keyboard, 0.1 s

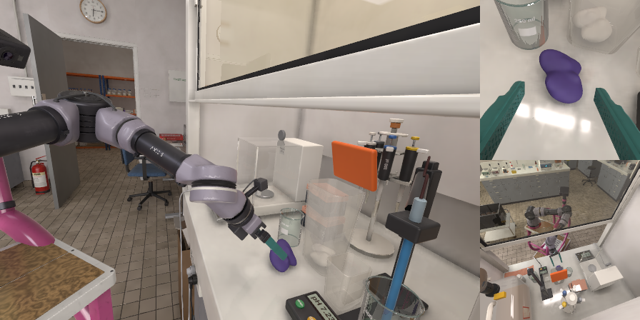R 98 337 480, 58 75 34, 50 0 -86, 80. Camera 404, 1 24 97, 100 -6 0

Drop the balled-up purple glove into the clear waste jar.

> d9 f11 w5 q1
